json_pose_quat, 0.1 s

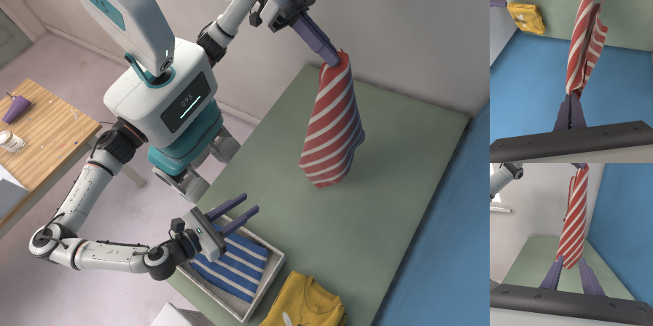R 493 -166 293, 24 92 -31, 97 -25 0, 39. L 562 138 555, 85 -17 -50, -3 93 -36, 3. Base. Camera 770 -321 1004, -43 30 -85, 80 57 -20
{"right": {"position": [0.493, -0.166, 0.293], "rotation": [0.361, -0.639, -0.495, -0.465], "gripper": 0.039}, "left": {"position": [0.562, 0.138, 0.555], "rotation": [0.473, -0.100, 0.862, -0.153], "gripper": 0.003}, "base": [0.000, 0.000, 0.000]}

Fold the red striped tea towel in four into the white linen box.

{"right": {"position": [0.493, -0.166, 0.294]}, "left": {"position": [0.563, 0.137, 0.555], "rotation": [0.474, -0.169, 0.851, -0.151]}}
